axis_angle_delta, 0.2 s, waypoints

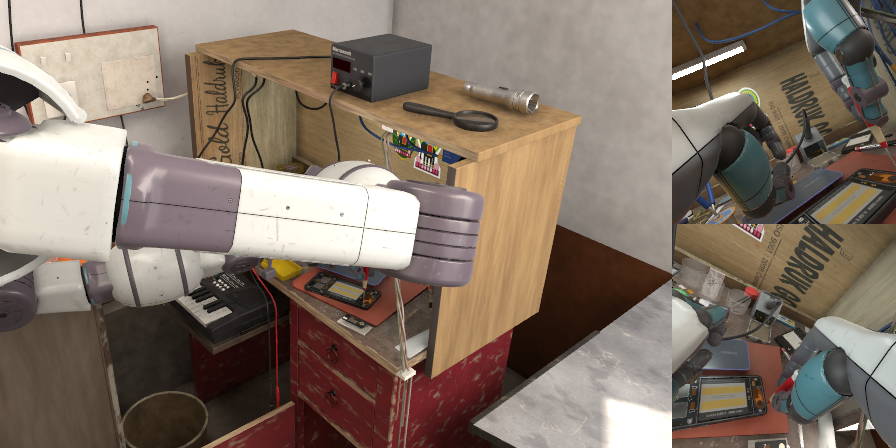R 745 -18 858, 8 1 -100, 97 -21 8, 0, tips 22 44 153, 25 70 155, 9 56 79. L 792 100 829, 71 -25 -65, -67 5 -75, 0, tips 24 -45 133, 27 -72 135, 9 -54 93. Base. Camera -74 -853 1592, 58 66 -47, 76 -65 3

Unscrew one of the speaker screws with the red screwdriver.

right position: 0.3 0.0 -0.3; rotation: 0.01 0.02 1.00 42.6; thumb: 0.2 1.3 -0.4; index: 0.2 -1.4 -0.5; middle: 0.0 0.0 0.0
left position: 0.1 0.0 0.0; rotation: 0.82 -0.27 -0.50 0.2; thumb: 0.0 0.0 0.0; index: 0.0 0.0 0.0; middle: 0.0 0.0 -0.1
base: 0.0 0.0 0.0
